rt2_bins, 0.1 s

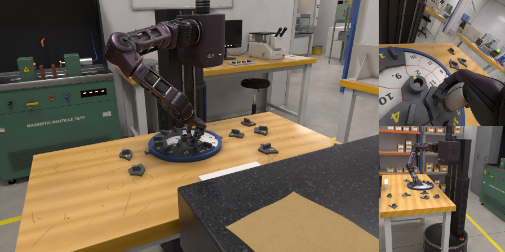R 247 -266 48, -13 1 -99, 6 100 0, 5, tips 13 29 104, 19 47 105, 5 47 106, -9 36 47, -18 35 43. Base. Camera 983 -960 497, -69 63 -36, 68 73 -3

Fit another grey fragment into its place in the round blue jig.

0 129 128 128 128 128 128 255 128 128 128 128 128 128 128 128 128 128 128 128 128 128 128 128 128 128
